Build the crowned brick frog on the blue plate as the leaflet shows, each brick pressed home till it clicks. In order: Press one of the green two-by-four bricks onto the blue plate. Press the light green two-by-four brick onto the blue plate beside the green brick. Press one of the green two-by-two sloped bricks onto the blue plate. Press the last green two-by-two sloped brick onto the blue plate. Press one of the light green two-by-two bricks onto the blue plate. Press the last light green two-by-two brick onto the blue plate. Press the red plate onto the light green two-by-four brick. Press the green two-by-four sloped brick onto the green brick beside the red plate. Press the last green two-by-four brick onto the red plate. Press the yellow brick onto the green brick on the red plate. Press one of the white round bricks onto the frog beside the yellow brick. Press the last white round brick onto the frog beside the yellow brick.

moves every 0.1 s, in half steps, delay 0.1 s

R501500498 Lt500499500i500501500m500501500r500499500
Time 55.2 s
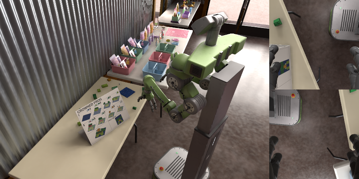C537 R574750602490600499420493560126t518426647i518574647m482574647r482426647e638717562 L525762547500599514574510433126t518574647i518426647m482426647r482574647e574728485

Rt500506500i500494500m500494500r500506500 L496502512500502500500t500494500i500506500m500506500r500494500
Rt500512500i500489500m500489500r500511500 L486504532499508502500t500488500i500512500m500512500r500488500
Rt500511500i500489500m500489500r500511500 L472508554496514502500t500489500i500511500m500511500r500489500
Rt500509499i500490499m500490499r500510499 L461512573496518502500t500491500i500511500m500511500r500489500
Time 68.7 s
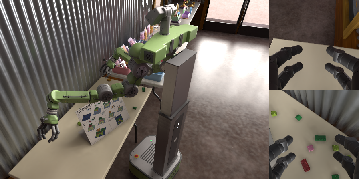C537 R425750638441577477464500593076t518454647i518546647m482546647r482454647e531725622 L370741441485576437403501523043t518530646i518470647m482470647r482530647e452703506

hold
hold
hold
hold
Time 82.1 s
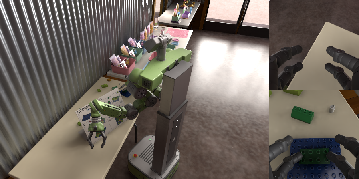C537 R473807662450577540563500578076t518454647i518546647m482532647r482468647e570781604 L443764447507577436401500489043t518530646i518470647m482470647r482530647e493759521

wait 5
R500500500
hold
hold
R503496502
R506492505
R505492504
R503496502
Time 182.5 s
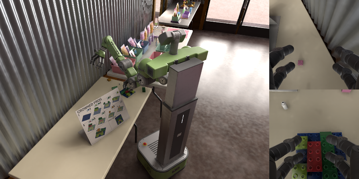C537 R481804654459576450423500563043t518471647i518529646m482529646r482470646e571765643 L407735647455578456430500571075t518546646i518455647m482454646r482545646e480716619

R541436543497504500500t500504499i500495499m500495499r500505499 L486580515513486490500
R553438556497506500500t500511498i500485496m500485496r500514497e506480515 L486590515512478491500e468530513
R561444565497510500500t500502500i500497500m500497500r500503500 L486594512510470493500e466524515
R568450566499512502500t500496502i500505502m500505502r500495502 L490592507509466494500e466524515
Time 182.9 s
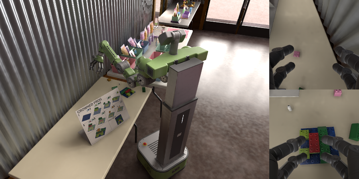C537 R489791664456575451426500567022t518480645i518518644m482518644r482481644e574761645 L404753651467584457421501562075t518546646i518455647m482454646r482545646e474722621

R572450564500516500500t500493502e518484509 L498590503510464497500e473522510
R576452559501520498500e536484509 L507592500511464498500e479530505
R580454557501524498500 L516594499512466497500e484542498
R582458558501526496500 L527594497515468496500
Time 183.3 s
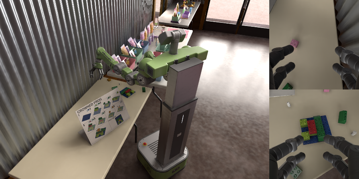C537 R504781677449575458435499576036t518474647i518526647m482525647r482474647e582757647 L404773652482588456408500538075t518546646i518455647m482454646r482545646e469727623

R582464558501528496500e528498509 L534596498518468496500e500544493
R581466562502528494500 L541590508518468496500
R578470566503530492500 L548580523520468497500
R579474568503532492500 L559566538516466499500
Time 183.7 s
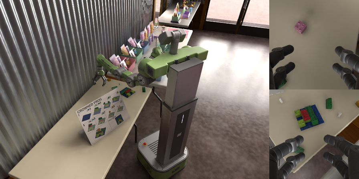C537 R523772693444578472455500589036t518474647i518526647m482526647r482474647e591754647 L413796654496594466401500512075t518546646i518455647m482454646r482545646e469740620

R576476569503532492500 L563546549513466500500
R576478572503532492500 L568526546510466500500
R575478573502532494500e509488512 L569512534504468501500e525534513
R573478569501532496500e515514541 L567502524500470500500e514520508
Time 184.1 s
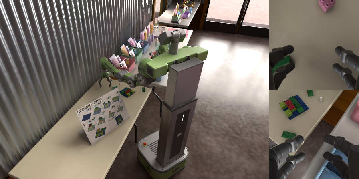C537 R537768707442580485475500597036t518474647i518526647m482526647r482474647e595751649 L425803663503596471401500490075t518546646i518455647m482454646r482545646e473745622

R570478567500532497500e513516542 L561498518498472499500
R564480565501530498500e515504536 L555494513497474498500
R562482558502526501500e518494526 L551496508497476498500e508496506
R556486549500524503500 L545494506498480499500
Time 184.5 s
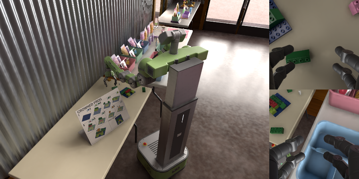C537 R551764722441581498497501600036t518474647i518526647m482526647r482474647e598752656 L438803668509595471405500470075t518546646i518455647m482454646r482545646e478748624

R553488546501522506500 L539494504498482499500
R550494540502518504500 L532496504498486499500
R549498534502514504500 L526496505498488499500
R547504527501510506500 L519496501498490499500
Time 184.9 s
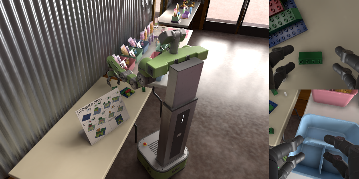C537 R563762732439579507511500599036t518474647i518526647m482526647r482474647e603751660 L445802669513595471409500458075t518546646i518455647m482454646r482545646e481747624

R543506522501508506500 L513496500498494499500
R535506516502506504500
R527506510
R518504506502502501500
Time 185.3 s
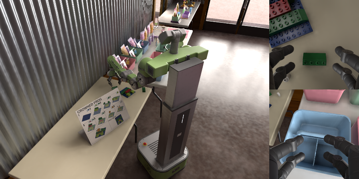C537 R571764737437577510517501599036t518474647i518526647m482526647r482474647e607751662 L448802670514595471411499455075t518546646i518455647m482454646r482545646e482746624

R512502504
R507500500
L502498497
hold
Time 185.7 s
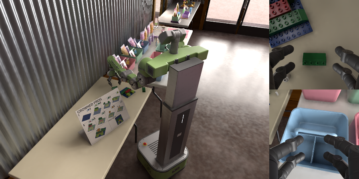C537 R573764738436576511517500599036t518474647i518526647m482526647r482474647e608752662 L448802670514595471411500455075t518546646i518455647m482454646r482545646e482746624

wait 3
R498498496 L499498494
R496498495
L499498494
hold
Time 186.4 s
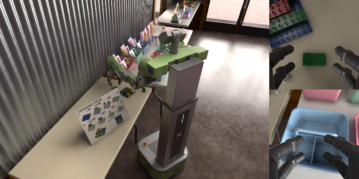C537 R573764738436576511517500599036t518474647i518526647m482526647r482474647e608752662 L448802670514595471411500455075t518546646i518455647m482454646r482545646e482746624

hold
hold
L500514497
L500530497500498500500e496514502
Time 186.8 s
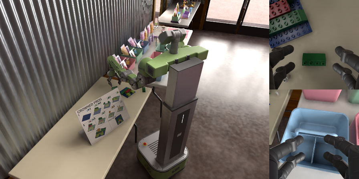C537 R573764738436576511517500599036t518474647i518526647m482526647r482474647e608752662 L447802670514595471411500455075t518546646i518455647m482454646r482545646e482746624

L498536496e496514502
L498534499e497510500
L501528498e500508500
L502516497
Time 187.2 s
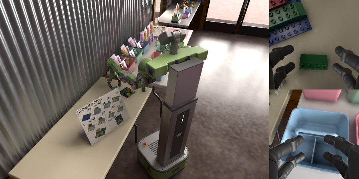C537 R573765738436576511517500599036t518474647i518526647m482526647r482474647e608752662 L447810670515594470411500454075t518546646i518455647m482454646r482545646e482749624

L501508496
hold
hold
hold
Lm500510500r500491500
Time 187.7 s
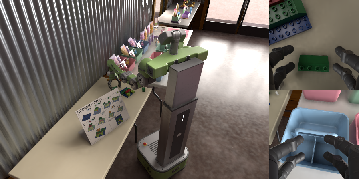C537 R573764738436576511517500599036t518474647i518526647m482526647r482474647e608752662 L447812670515594471411500454075t518546646i518455647m482454646r482545646e482750624

Lm500512501r500488501
Lm500517498r500483498
Lm500517497r500483497
Lm500508500r500484497
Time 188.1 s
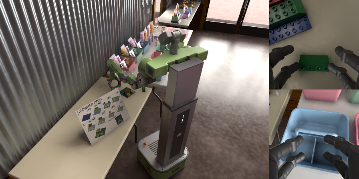C537 R573764738436576511517500599036t518474647i518526647m482526647r482474647e608752662 L447812670515594471411499454075t518546646i518455647m482466646r482534646e482750624

Lm500507502r500484496
Lr500484496
hold
Lm500508500
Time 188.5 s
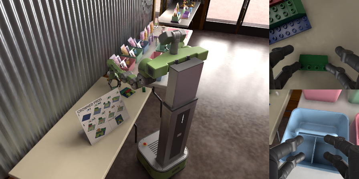C537 R573764738436576511517500599036t518474647i518526647m482526647r482474647e608752662 L447811670515595471411500454075t518546646i518455647m482466648r482531645e482750624

Lm500509500
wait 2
L506498495500516500500
L509492492500532500500
L512488491498540499500
L512484491500540500500m500511499r500488497
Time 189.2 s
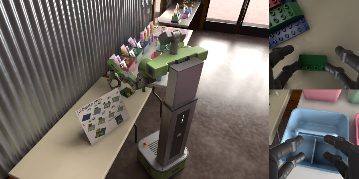C537 R573765738436576511517500599036t518474647i518526647m482526647r482474647e608752662 L448810669510595470405500468075t518546646i518455647m482469649r482523644e485750623

L510482490500540500500m500503500r500496499
L507484490500538500500
L505490494500524500500
Le500484503
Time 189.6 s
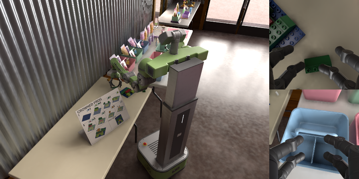C537 R573764738436576511517500599036t518474647i518526647m482526647r482474647e608752662 L449807668501595468400500495075t518546646i518455647m482475649r482516642e489749621

hold
hold
Lm500495499r500499503
Lm500489499r500516504
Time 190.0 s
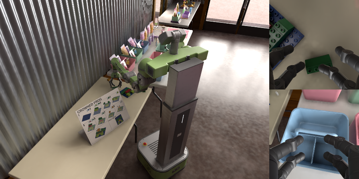C537 R573764738436576511517500599036t518474647i518526647m482526647r482474647e608752662 L449807668501595468400500497075t518546646i518455647m482474649r482516642e489748621

Lm500489499r500516504
Lm500488499r500517503
Lm500488499r500516501
Lr500514500
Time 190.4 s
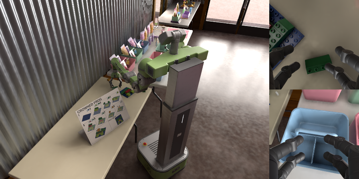C537 R573764738436576511517500599036t518474647i518526647m482526647r482474647e608752662 L449807668501595468400500496075t518546646i518455647m482463647r482531647e489748621

hold
hold
hold
L496504499500486500500
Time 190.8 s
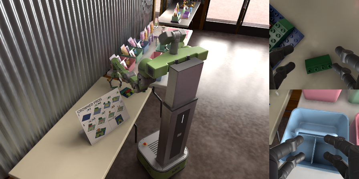C537 R573764738436576511517500599036t518474647i518526647m482526647r482474647e608752662 L449807668501595468400500496075t518546646i518455647m482454647r482545647e489748621

L492510501500472500500r500501500
L489512504500466500500
L490512503500466500500
L494512501502478501500
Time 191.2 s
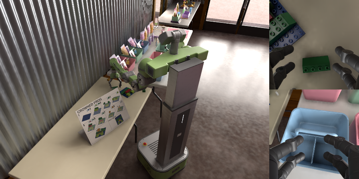C537 R573764738436576511517500599036t518474647i518526647m482526647r482474647e608752662 L448809668507595468402500480075t518546646i518455647m482454647r482545647e486748623

L498512496
L500508497
hold
L501498498
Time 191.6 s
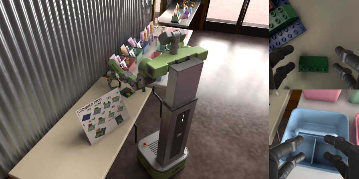C537 R573764738436576511517500599036t518474647i518526647m482526647r482474647e608752662 L447811669509595469404500470075t518546646i518455647m482454647r482546647e484750623

hold
Lm500510500r500490500
Lm500513501r500487501
Lm500517498r500483498
Lm500517497r500483497
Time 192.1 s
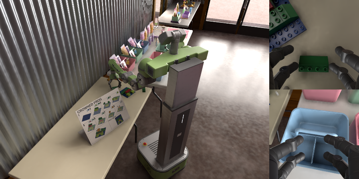C537 R573764738436576511517500599036t518474647i518526647m482526647r482474647e608752662 L447811669509595469404500471075t518546646i518455647m482465647r482534647e484750624

Lm500507500r500484497
Lm500507502r500484496
hold
Lm500509501
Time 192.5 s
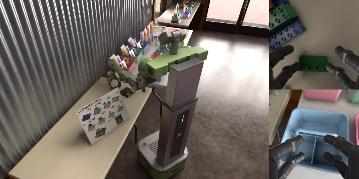C537 R573764738436576511517500599036t518474647i518526647m482526647r482474647e608752662 L447811669509595470404500471075t518546646i518455647m482467648r482530646e484750624

Lm500510500
Lm499511499
Lm499511499
Lm499511499
hold
Lm500490500r500510500
Lm500483500r500516501
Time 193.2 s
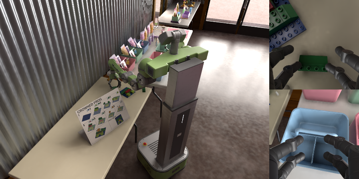C537 R573764738436576511517500599036t518474647i518526647m482526647r482474647e608752662 L447811669509595470404500471075t518546646i518455647m482467649r482531646e484750624

Lr500517501
Lm500484499r500514500
Lm500497498r500504499
Lm500502498r500500499
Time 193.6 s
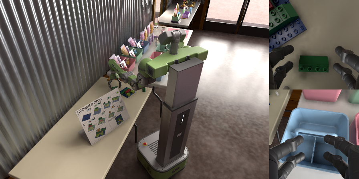C537 R573765738436576511517500599036t518474647i518526647m482526647r482474647e608752662 L447812669509595469404500471075t518546646i518455647m482449649r482548647e484750624

Lm500505499r500498500
Lm500503499
Lm500502499
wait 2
L500506497501502498500
L500514500
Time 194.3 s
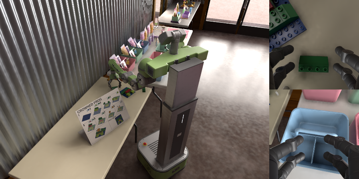C537 R573764738436576511517500599036t518474647i518526647m482526647r482474647e608752662 L447812669509595469404500471075t518546646i518455647m482454646r482546646e484750624

L500512500
hold
hold
hold
Lm500514500r500486500
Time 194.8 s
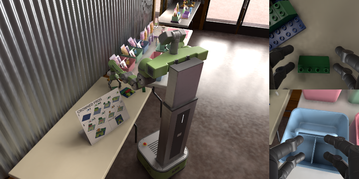C537 R573764738436576511517500599036t518474647i518526647m482526647r482474647e608752662 L447814669509595470404500471075t518546646i518455647m482454646r482546646e484751624

Lm500511502r500491502
L500498497m500517498r500483498
Lm500517497r500483497
Lm500516498r500484498
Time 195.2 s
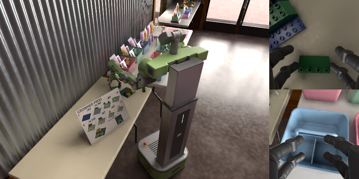C537 R573764738436576511517500599036t518474647i518526647m482526647r482474647e608752662 L447814669509595470404500471075t518546646i518455647m482463647r482538647e484751624

Lm500516498
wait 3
L504490495500516500500
L505484494500532500500
L506480492500538500500
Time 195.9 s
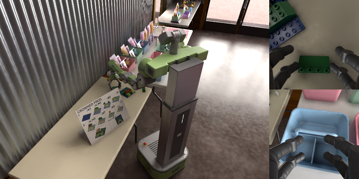C537 R573764738436576511517500599036t518474647i518526647m482526647r482474647e608752662 L447813669508595469403500476075t518546646i518455647m482463647r482538647e484751624

L507482490500540500500
L509484492500540500500
L509484492499538502500
L510484493499538502500
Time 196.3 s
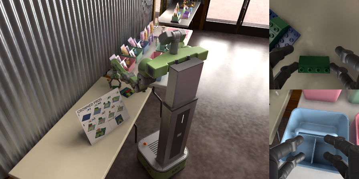C537 R573764738436576511517500599036t518474647i518526647m482526647r482474647e608752662 L448810668499595468400500505075t518546646i518455647m482463647r482538647e489751621

L512486494500538500500
L510488493500538500500
L512488491498540499500
L512490491498540499500
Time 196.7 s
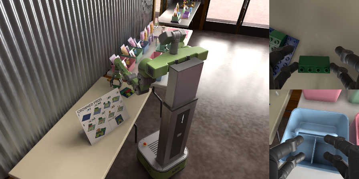C537 R573764738436576511517500599036t518474647i518526647m482526647r482474647e608752662 L450806667488595470407500536075t518546646i518455647m482463647r482538647e495752617

L513490492500538500500
L513490492500538500500
L512488494500538500500
L512490494500538500500
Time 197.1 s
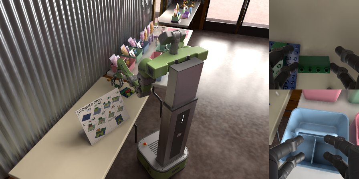C537 R573764738436576511517500599036t518474647i518526647m482526647r482474647e608752662 L452805666481595474419500559075t518546646i518455647m482463647r482538647e499753613

L513490492500538500500
L513490492500538500500
L515490494500538500500
L515492494500538500500
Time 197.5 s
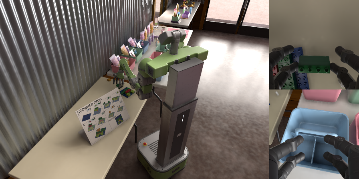C537 R573764738436576511517500599036t518474647i518526647m482526647r482474647e608752662 L455802665474595482442500582075t518546646i518455647m482463647r482538647e504755606

L515494494500538500500
L515496494498538499500
L516496495498538499500
L516494495500538500500
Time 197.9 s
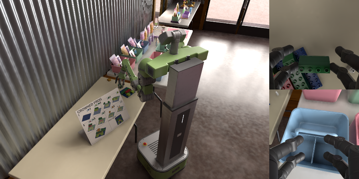C537 R573764738436576511517500599036t518474647i518526647m482526647r482474647e608752662 L458801665470595488465500594075t518546646i518455647m482463647r482538647e507757602

L516496492500538500500
L518498493500538500500
L518498493500538500500
L518498493500538500500
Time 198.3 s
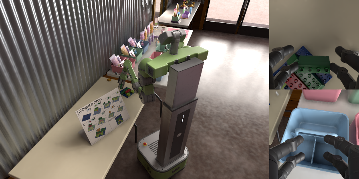C537 R573764738436576511517500599036t518474647i518526647m482526647r482474647e608752662 L462801664468595498496500600075t518546646i518455647m482463647r482538647e511759594

L518500493501540498500
L519500494501538498500
L518502493500536500500
Re499498502 L516504495500534500500e508516479
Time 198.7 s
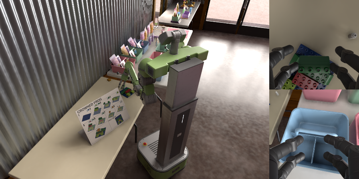C537 R573764738436576511517500599036t518474647i518526647m482526647r482474647e608752663 L466801663469595507522500598075t518546646i518455647m482463647r482538647e513760590

L514506495500532500500
L514504495500530500500
L514504495500526500500
L511504496500522500500
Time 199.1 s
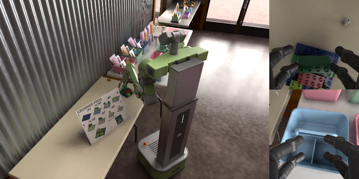C537 R573764738436576511517500599036t518474647i518526647m482526647r482474647e608752662 L469802663471595514545500589075t518546646i518455647m482463647r482538647e515763585

L508504496501520498500
L506502495503518500500
L506502495500514500500
L505500496500512500500
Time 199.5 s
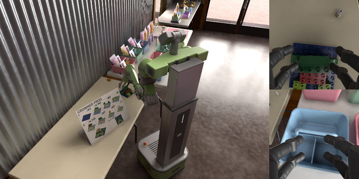C537 R573764738436576511517500599036t518474647i518526647m482526647r482474647e608752662 L471803663474595519558500581075t518546646i518455647m482463647r482538647e516764582

L504502498500508500500
L502502497500504500500
hold
hold
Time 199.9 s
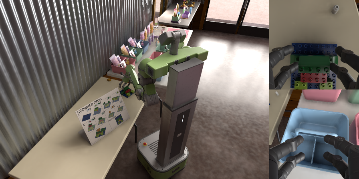C537 R573764738436576511517500599036t518474647i518526647m482526647r482474647e608752662 L472803662475595520563500578075t518546646i518455647m482463647r482538647e516764581

hold
hold
hold
L498498499
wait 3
L502508497
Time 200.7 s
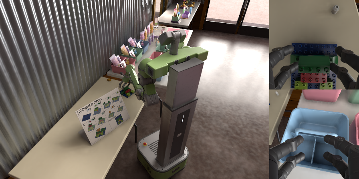C537 R573764738436576511517500599036t518474647i518526647m482526647r482474647e608752662 L472803662475595520563500578075t518546646i518455647m482463647r482538647e516764581

L504514495
L504514495
L502510497
L502508497
